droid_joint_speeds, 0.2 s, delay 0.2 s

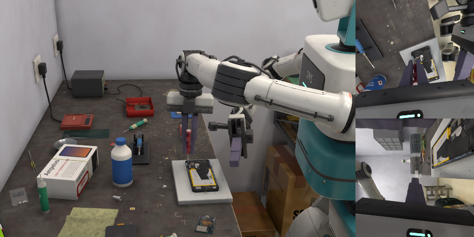R joints 31 65 -73 126 -8 22 -27, 313 -11 86, 16 99 -5, -16 -3 -99, 0. L joints 100 -12 -101 65 102 -88 161, 438 -100 73, 1 11 -99, -100 8 0, 11. Torso joints 276. Base. Camera 432 973 646, 3 -91 -41, -100 -4 1

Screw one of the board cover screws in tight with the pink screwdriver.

[-0.01, 0.00, 0.00, 0.00, 0.00, 0.00, -0.01, 1.00, -0.01, 0.21, 0.06, 0.41, -0.19, 0.18, -1.95, 1.00, 0.003, 0.000, 0.000, 0.00]
